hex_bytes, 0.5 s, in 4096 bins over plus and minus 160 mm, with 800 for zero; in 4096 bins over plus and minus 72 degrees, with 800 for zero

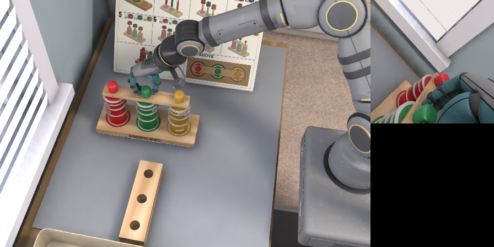R -83 915 721, 0 100 0, -99 0 17, 20, tips 13 21 104, 20 54 105, 5 53 105. Base. Camera 1848, 1 83 56, 100 -2 0

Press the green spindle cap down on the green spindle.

8018007CA7F97FD949F728148AF7A37E878E7D17F77967C6800800800
